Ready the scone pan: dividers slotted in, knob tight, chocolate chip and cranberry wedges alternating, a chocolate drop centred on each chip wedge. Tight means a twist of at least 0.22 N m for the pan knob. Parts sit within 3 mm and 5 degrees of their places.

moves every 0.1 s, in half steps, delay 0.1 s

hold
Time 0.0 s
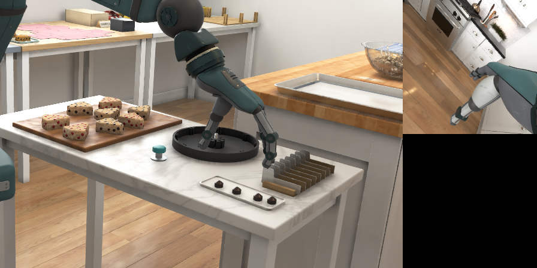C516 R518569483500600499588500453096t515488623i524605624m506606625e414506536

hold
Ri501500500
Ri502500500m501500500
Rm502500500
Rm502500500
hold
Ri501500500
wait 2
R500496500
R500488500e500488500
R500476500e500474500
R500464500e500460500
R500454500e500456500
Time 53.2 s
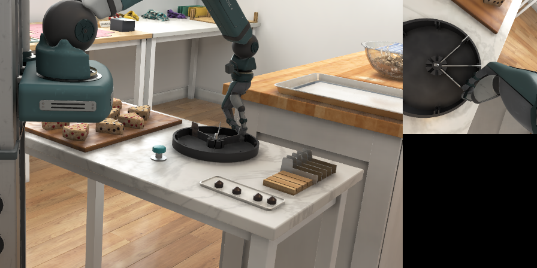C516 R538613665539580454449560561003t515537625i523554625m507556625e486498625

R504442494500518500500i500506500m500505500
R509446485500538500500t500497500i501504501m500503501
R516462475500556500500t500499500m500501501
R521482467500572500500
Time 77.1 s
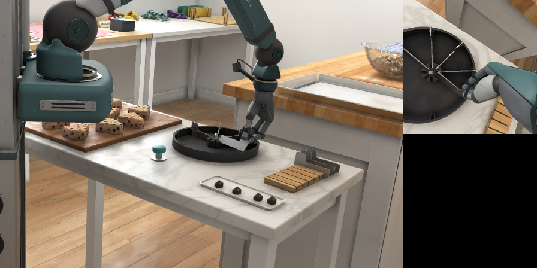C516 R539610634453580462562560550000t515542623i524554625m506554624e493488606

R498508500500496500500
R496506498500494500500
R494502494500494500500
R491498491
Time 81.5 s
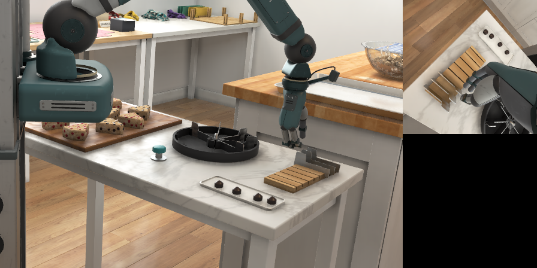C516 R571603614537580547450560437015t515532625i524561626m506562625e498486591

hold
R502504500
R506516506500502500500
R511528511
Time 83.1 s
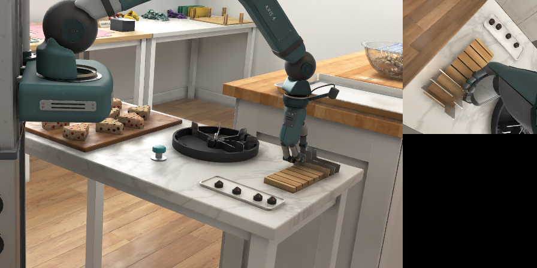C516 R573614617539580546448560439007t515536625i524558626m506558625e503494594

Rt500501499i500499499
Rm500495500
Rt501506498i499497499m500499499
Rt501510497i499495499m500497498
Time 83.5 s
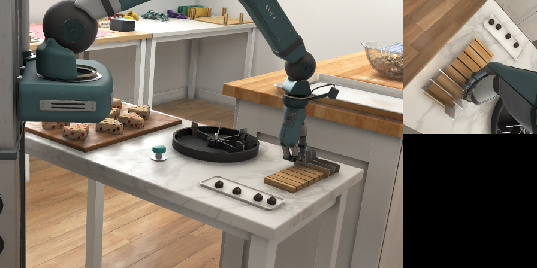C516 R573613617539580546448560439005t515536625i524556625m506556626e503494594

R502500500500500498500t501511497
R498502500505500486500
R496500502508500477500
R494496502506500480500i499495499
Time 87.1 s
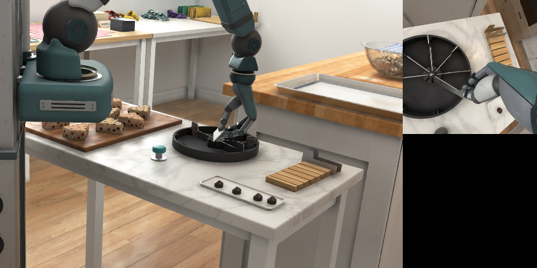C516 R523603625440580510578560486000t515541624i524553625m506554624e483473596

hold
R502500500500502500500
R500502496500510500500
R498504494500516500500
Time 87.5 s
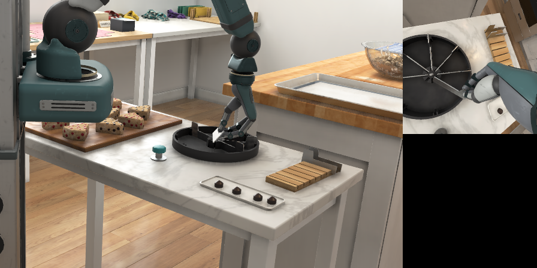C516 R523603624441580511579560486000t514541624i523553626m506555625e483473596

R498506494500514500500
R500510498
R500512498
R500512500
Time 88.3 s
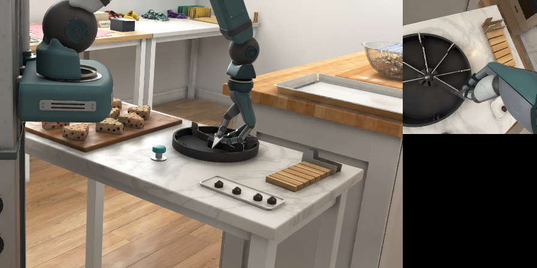C516 R523608624442580516577560480000t514541624i523553626m506555625e485475597

R500508502i498488494
R500504504
R500502506
R502502506
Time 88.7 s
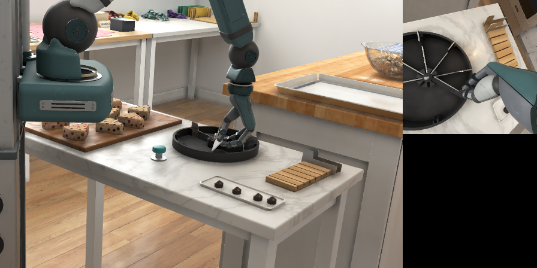C516 R523610624442580516577560480000t514541624i523552625m507555625e486476598

R502504502500498500500
R500508502500496500500
R494506502500496500500
R490500501500496500500
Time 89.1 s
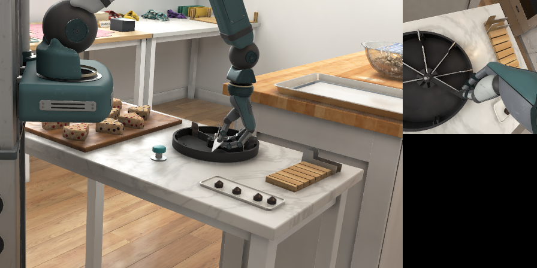C516 R523611624442580515577560480000t514541624i523552625m507555625e487477598

R484498503500496500500
R482498503500496500500
R484500503
R484502503i498490496m499494497
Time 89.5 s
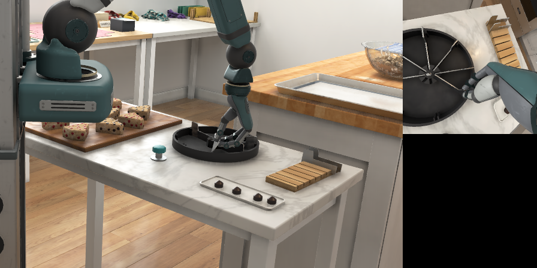C516 R521610624441580513578560482000t514541624i523552625m507555625e486476598

R486508503
R486514503
R488518503
R488518501
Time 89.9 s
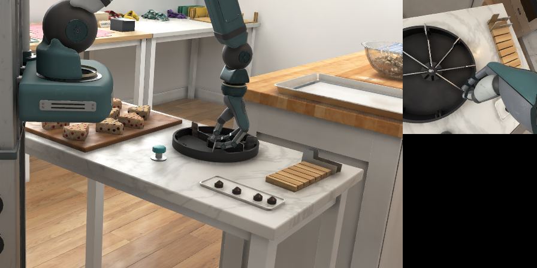C516 R519611625442580513578560483000t514539625i524551625m506555625e485476599

R490512499t503520492i497491496
hold
R492504499
hold
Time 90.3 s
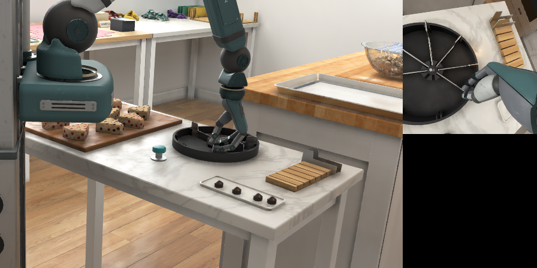C516 R518613625442580513579560483000t514539625i523552625m506556625e486477599

Rt502516494i499493497m500495498
R494502500t501506498i500498499m500498499
R496498500t500499500i500501500m500501500
R498492500t500497500i500503500m500503500
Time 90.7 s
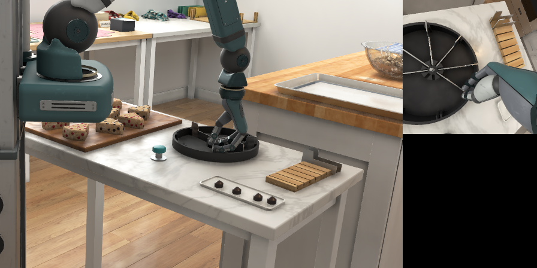C516 R518613625442580513579560483001t514538625i524552625m506556625e486477599

R500482500500502502500t500496500i500505500m500505500
R508460499500510502500t501493499i500508500m500507500
R520442500500522500500t501495499m500503500
R538444499500542500500t501498499
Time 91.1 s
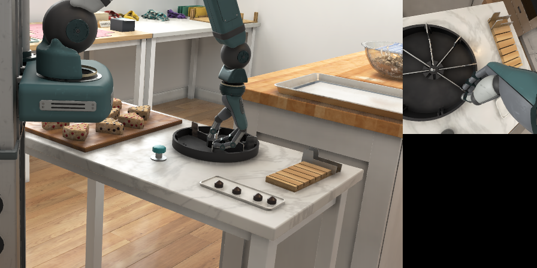C516 R518609625442580514577560481010t514534625i524557625m506561625e484475598

R554460498500560500500
R570478497500576500500t500501500
R580488498500586500500
R585492496500592500500
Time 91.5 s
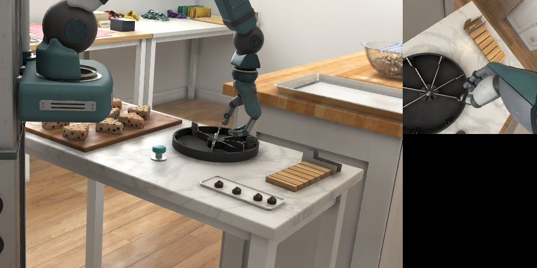C516 R529600625452580536564560452015t515531624i524562625m506562625e483472595

R585492496500594500500
R585492494500592500500
R585494490500592500500
R587492489500594500500
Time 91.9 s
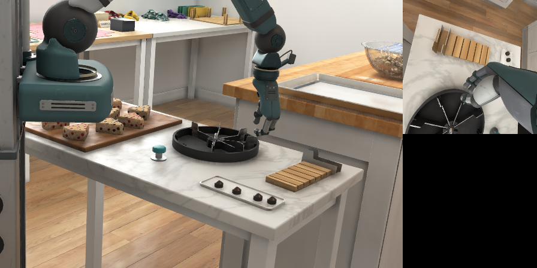C516 R548599625483580558522560423015t515532624i524562625m506562625e488477594

R587494489500592498500
R583498490500586498500
R575508490500578500500
R559524490500562500500
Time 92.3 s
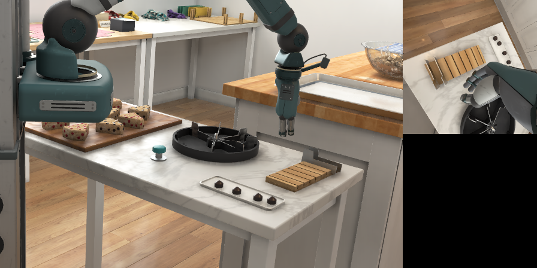C516 R567597623522580556471560425015t515532624i524562625m506562625e495483594

R541536493500542498500
R520528498500522498500
hold
hold
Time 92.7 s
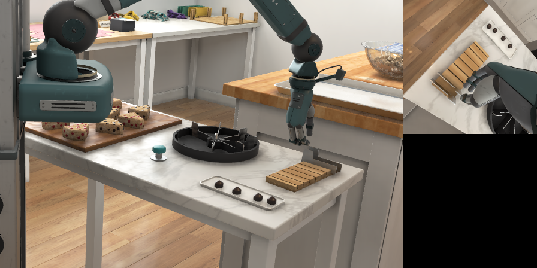C516 R577603621539580546448560439015t515532624i524562625m506562625e501492595

hold
R508516507500500500500
R513530513
R513536515500502500500
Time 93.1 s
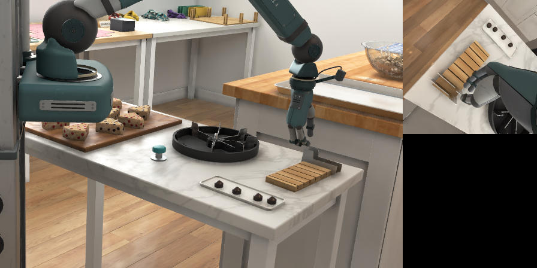C516 R577604622539580546449560439015t515532624i524562625m506562625e501492595

R507534511
R502532504
R500528500
R500518498
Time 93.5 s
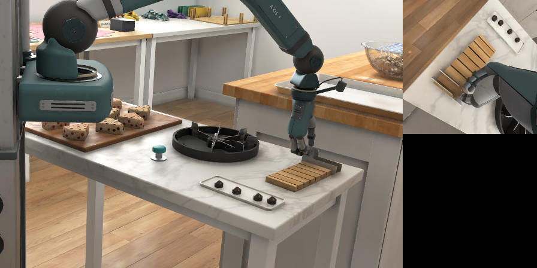C516 R579611624539580546448560439015t515532624i524562625m506562625e504498597

hold
hold
hold
Rt500504500i500496500m500496500
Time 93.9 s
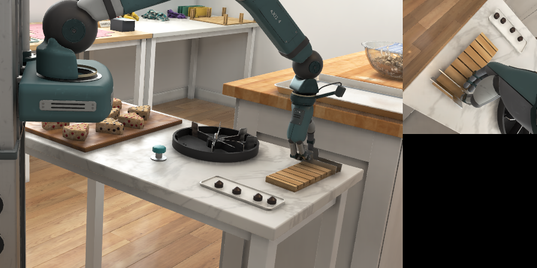C516 R579613624539580546448560440015t515532624i524562625m506562625e505500597

hold
Rt500504500i500496500m500496500
Rt500504500i500496500m500496500
Rt500504500i500496500m500496500
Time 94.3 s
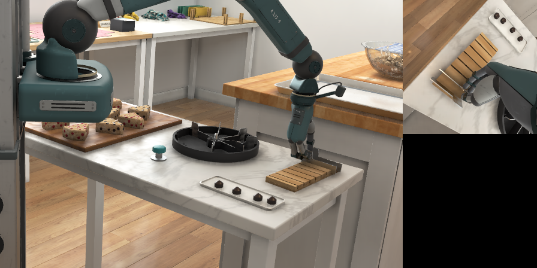C516 R579613624539580546448560440008t515535624i524558625m506558625e505500597

Rt500501500i500496500m500501500
Rt500502499i500500499m500499499
Rt501506498i499499499m500498499
Rt501509497i499498498m500496498
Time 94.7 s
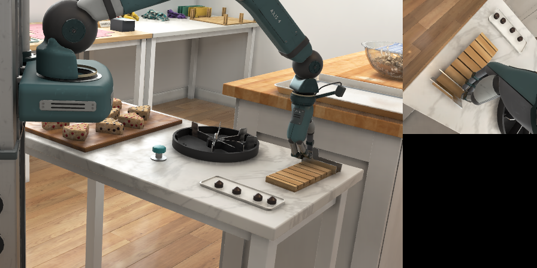C516 R579613624539580546448560440005t515536625i524556626m506557625e505500597

R498500502503500490500t501507498i499497499
R496502502508500479500
R496496502508500481500
R496490500
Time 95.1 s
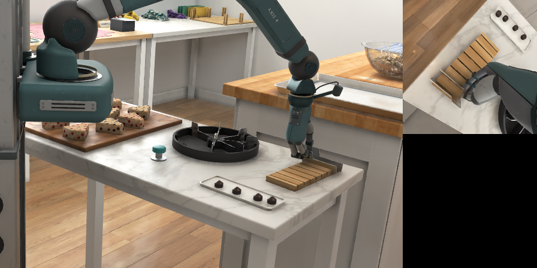C516 R579613624545576548452565441002t516539624i524556625m506556624e503497597

R498488500t500505498
R498488498
hold
hold
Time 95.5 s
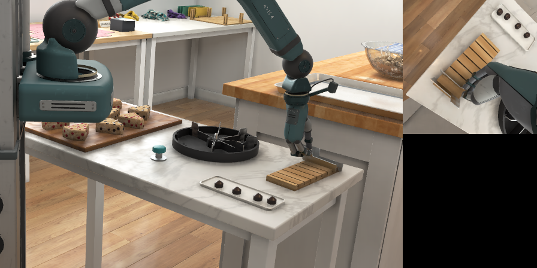C516 R579611624548573548455568442001t516539623i523556625m506555624e502494596

R500500500t499504499i500497499m500499500
Rt499503499
hold
Ri499497499
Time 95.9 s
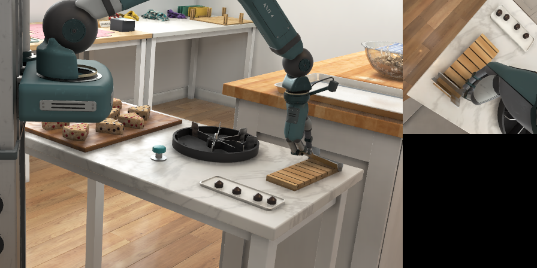C516 R578611624548573548455568442000t516540623i524555625m506554624e502494596

R498496498t499507498i499495499m500497499
R496490496t500514495i498492497m499494497
R496476496498500506500m499494497
R498462496495500516500t501514495i498492497m499493497
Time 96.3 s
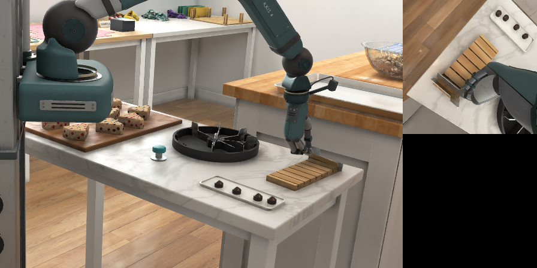C516 R578610623547574548455567442000t515541623i523554625m506554624e501492596

R490452499492494519500
R469450508495484514500
R445456516498472506500t501514494i499491496
R422468522500460500500
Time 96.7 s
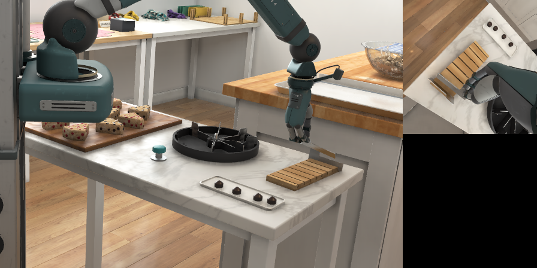C516 R575602624537580548451560437000t515541623i523554625m506553624e499490595

R406480525500450500500
R396488524500444500500
R390492522500442500500
R388492518500440500500
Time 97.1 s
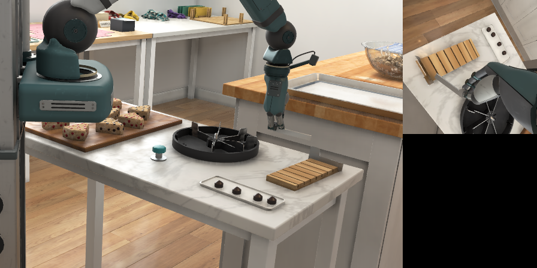C516 R556597629520580557474560425000t515541623i524553624m506554624e489478596

R387492511500440502500
R387492505500440502500
R390492502500438502500
R390492498500438500500
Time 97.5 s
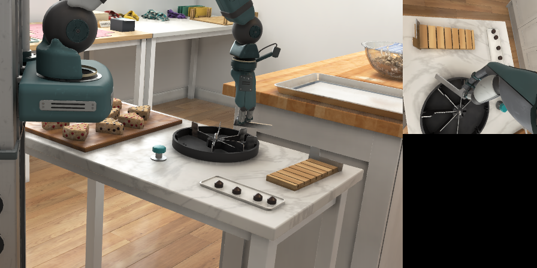C516 R529595632491580560512560421000t515541623i524553624m506554624e475467596

R398498494500442500500
R414510491500452502500
R438528493500464502500
R462546495500478502500
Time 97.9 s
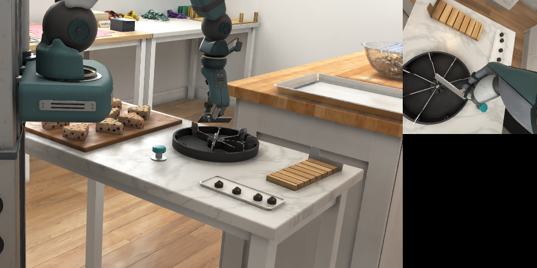C516 R510595631471580553539560430000t515541623i524553624m506554624e468463595

R480548496500488500500
R494528498
hold
hold
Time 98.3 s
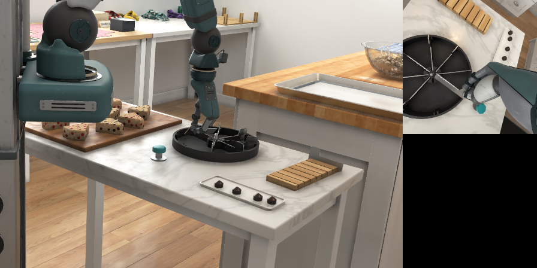C516 R504603630465580549546560435000t515541623i524553624m506554624e471466598

hold
R498502500
R496504498
R496512496
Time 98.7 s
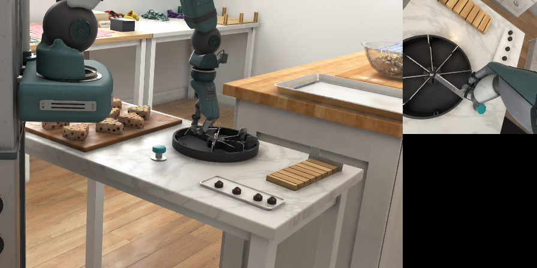C516 R504603630466580549546560435000t515541623i524553624m506554624e471466598

R498518498
R500520500
R500518500
R500518500
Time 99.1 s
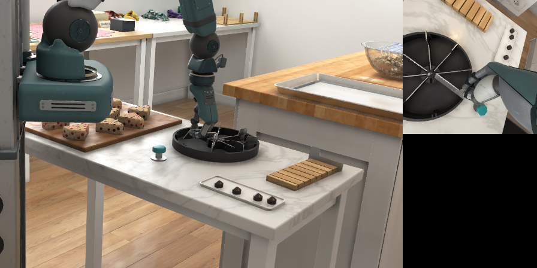C516 R504607629466580549546560435000t515541623i524553624m506554624e474468599

R500516500
R502510500
R504504502
R506502502m500492496
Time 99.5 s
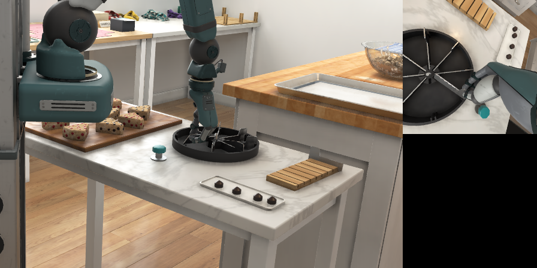C516 R504610629466580549546560435000t515541623i524553624m506554624e476470601

R504502504
R502506502500498500500
R500508502500496500500
R500504504500496500500
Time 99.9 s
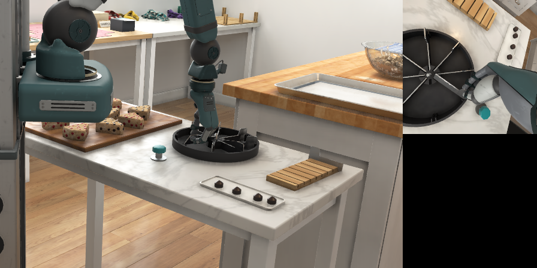C516 R504610630465580549546560435000t515541623i524553624m507554624e476470601

R495500508500496500500
R493496512500494500500
R491496513
R491498513
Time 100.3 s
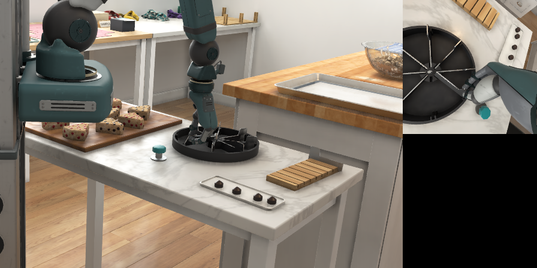C516 R503611630463580548548560436000t515541623i524553624m507553624e476470602

R491500511500498500500
R491506511
R491512509t501517494i498494498
R491516509
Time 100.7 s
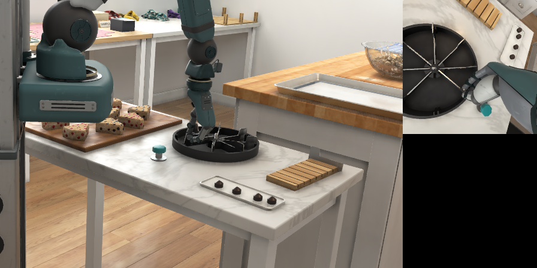C516 R502610632463580547549560437000t515539624i524552624m507554624e475470603

R493516510
R496512506
R496506504
Rt502520492i499495498m499492497
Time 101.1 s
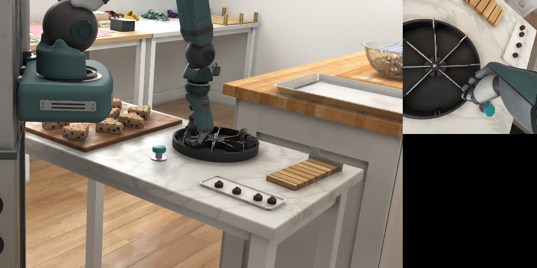C516 R501613633463580547549560437001t515537625i523552624m507554624e477472605

R498502504
Rt501516495i499496499m499494498
R498500502t500505498i500499499m500498499
R500498500t500499500i500501500m500501500
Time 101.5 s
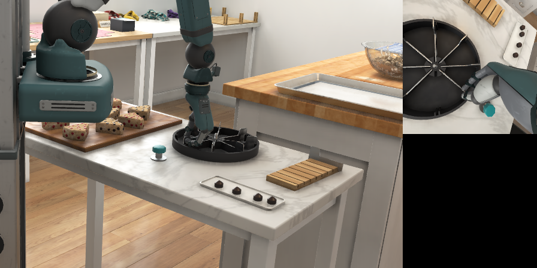C516 R501613633463580547549560437001t515537625i524552624m507555624e477472605

R500492500t500497500i500503500m500503500
R502480500t500495500i500505500m500505500
R508460503500506500500m500504500
R520444504500512500500i500504501m500503501
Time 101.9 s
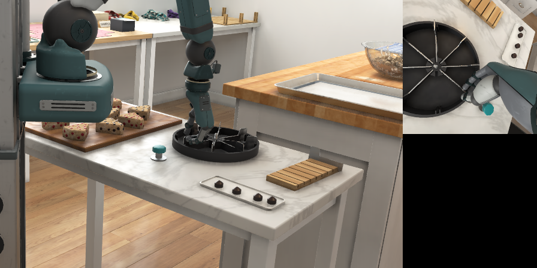C516 R501610634463580547549560437009t515533625i524556624m507558624e475471604

R544446507500524500500i500503501m500502501
R565460511500534500500i500503501m500502501
R589478515500546500500
R603488514500552500500i500502500
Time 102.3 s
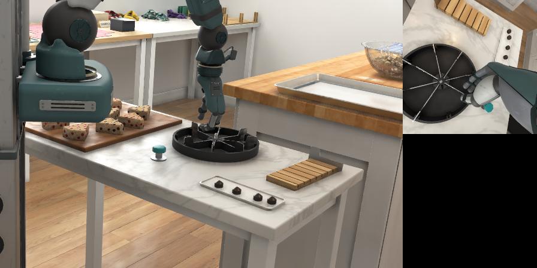C516 R512601636473580554536560429014t515532625i524560625m507561625e472467599

R610492508500556500500
R610494504500556500500
R610494498500556500500
R611494494500554500500
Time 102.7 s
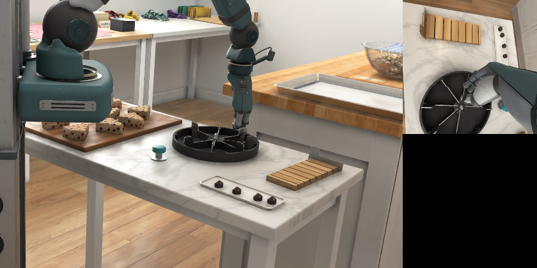C516 R535599637495580560505560420015t515531625i524562625m507561625e480472600

R611492490500554498500
R609494486500554498500
R610494482500554498500
R608494478500552498500
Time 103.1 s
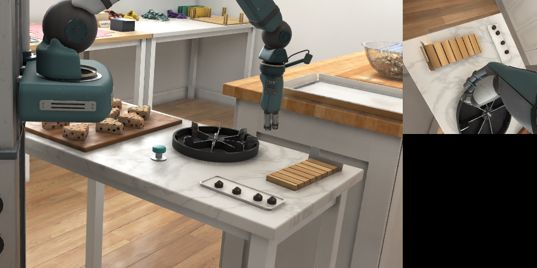C516 R559598635518580557475560424015t515531625i524562625m507561625e490481600

R598500475500548498500
R586508476500542498500
R563526483500532498500
R543536487500520498500
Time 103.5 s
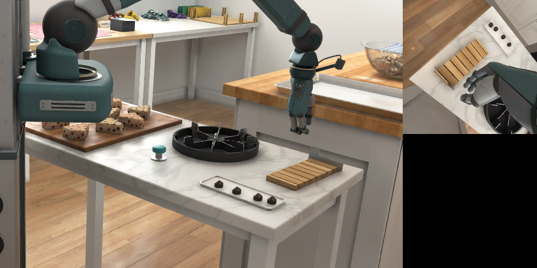C516 R579598630536580548452560436015t515531625i524562625m507561625e499491598

R523528494500510500500
hold
R500500500
hold
